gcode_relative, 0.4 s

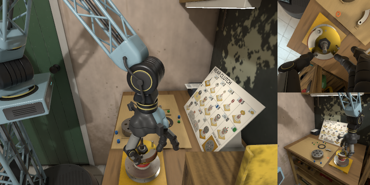R 494 -465 137, 1 0 -100, 98 19 1, 66, tips 0 -45 176, 30 94 176, 0 44 178, -30 95 176. Camera 329 -831 570, 31 83 -46, 93 -37 -4

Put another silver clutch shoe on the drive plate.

G91 G1 X0.0 Y0.0 Z0.0 A0.0 B0.0 C0.0 S73.1
M100 (thumb) 0.0 -8.2 0.5
M100 (index) 0.0 1.9 -0.9
M100 (middle) 0.0 10.4 1.1
M100 (ring) 0.0 2.4 -1.2
